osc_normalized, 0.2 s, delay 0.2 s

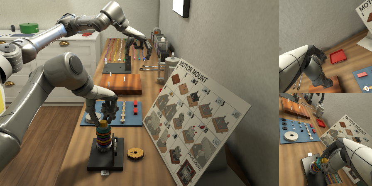R 572 -46 122, 2 3 -100, 68 73 3, 20, tips 16 32 134, 27 66 135, 9 70 135, -11 47 60. L 623 418 207, 2 0 -100, -94 -33 -2, 75, tips 11 -6 134, 26 -97 135, 7 -97 136, -11 -43 71. Base. Camera 774 -746 536, -11 91 -40, 99 13 2

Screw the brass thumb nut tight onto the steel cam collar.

[0.000, 0.000, 0.000, 0.000, 0.000, 0.000, 0.52, -0.004, -0.035, -0.003, 0.004, 0.031, -0.004, 0.001, 0.031, -0.006, 0.000, -0.007, 0.006, 0.013, -0.146, -0.017, -0.001, 0.001, -0.106, -0.61, 0.000, 0.000, 0.000, 0.000, 0.000, 0.000, 0.000, 0.000, 0.000, 0.000, 0.000, 0.000, 0.000, 0.000, 0.000]
